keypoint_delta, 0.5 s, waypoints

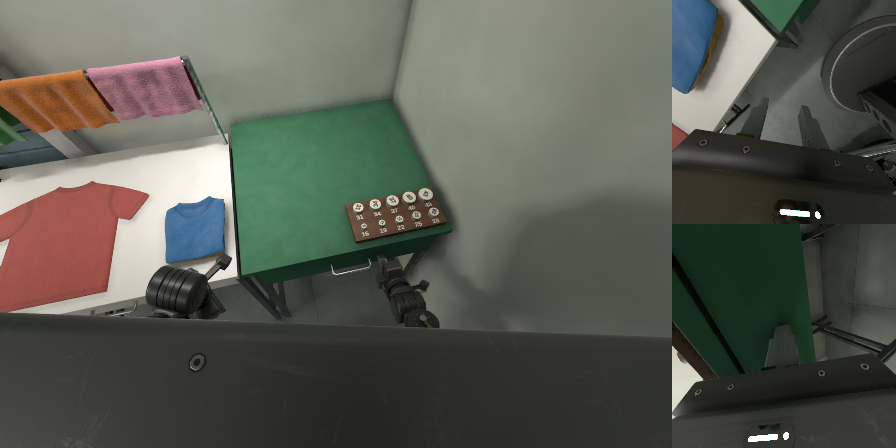R 144 851 336, -19 51 84, 11 86 -50, 0. L -298 691 166, -13 98 15, 65 20 -74, 43. Base. Camera 1563, 0 88 48, 100 0 0

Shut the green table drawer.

R496500524500498501501499502 L500500501500501499500501499 B500500500
